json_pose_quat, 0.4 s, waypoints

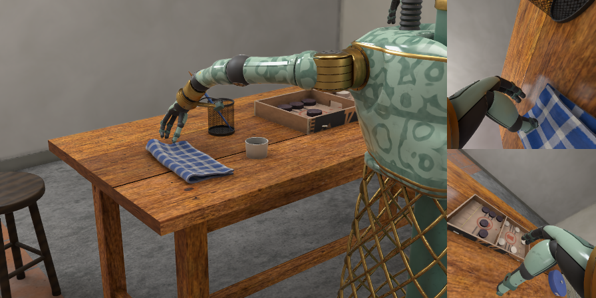R 369 -260 325, 0 0 -100, 98 -17 0, 81, tips 13 -10 103, 18 89 104, 3 90 105. L 564 371 37, -7 40 -91, -100 -8 5, 44, tips 13 -11 105, 18 -67 106, 3 -68 106. Camera -924 923 580, 84 -41 -35, -44 -90 -2
{"right": {"position": [0.369, -0.260, 0.325], "rotation": [0.002, -0.766, -0.643, 0.001], "gripper": 0.081, "thumb": [0.013, -0.010, 0.103], "index": [0.018, 0.089, 0.104], "middle": [0.003, 0.090, 0.105]}, "left": {"position": [0.564, 0.371, 0.037], "rotation": [0.124, -0.714, 0.669, 0.168], "gripper": 0.044, "thumb": [0.013, -0.011, 0.105], "index": [0.018, -0.067, 0.106], "middle": [0.003, -0.068, 0.106]}}

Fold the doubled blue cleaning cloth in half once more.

{"left": {"position": [0.564, 0.371, 0.015]}}
